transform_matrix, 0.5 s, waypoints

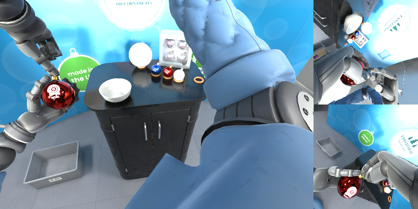R 515 -193 1250, -18 -8 -98, 88 -45 -12, 0, tips 13 43 122, 24 49 124, 6 45 64, -14 43 57. L 511 -181 1226, -4 -58 82, -9 82 57, 15, tips 21 -33 120, 25 -58 121, 6 -73 124, -16 -84 120. Head -54 44. Camera 81 -67 1473, 42 -58 -70, -81 -59 0
right matrix: 0.435 0.883 -0.176 0.515 0.887 -0.454 -0.082 -0.193 -0.153 -0.120 -0.981 1.250; gripper: 0.000; thumb: 0.013 0.043 0.122; index: 0.024 0.049 0.124; middle: 0.006 0.045 0.064; ring: -0.014 0.043 0.057
left matrix: 0.995 -0.087 -0.045 0.511 0.046 0.815 -0.577 -0.181 0.087 0.572 0.816 1.226; gripper: 0.015; thumb: 0.021 -0.033 0.120; index: 0.025 -0.058 0.121; middle: 0.006 -0.073 0.124; ring: -0.016 -0.084 0.120
head: -0.938 0.766

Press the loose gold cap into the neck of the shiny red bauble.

right matrix: 0.437 0.883 -0.171 0.516 0.887 -0.455 -0.079 -0.189 -0.147 -0.117 -0.982 1.245; thumb: 0.018 0.049 0.120; index: 0.023 0.042 0.121; middle: 0.006 0.044 0.064; ring: -0.013 0.043 0.057
left matrix: 0.995 -0.085 -0.045 0.510 0.043 0.814 -0.579 -0.182 0.086 0.574 0.814 1.225; gripper: 0.000; thumb: 0.017 -0.056 0.112; index: 0.024 -0.055 0.120; middle: 0.006 -0.063 0.121; ring: -0.015 -0.071 0.119
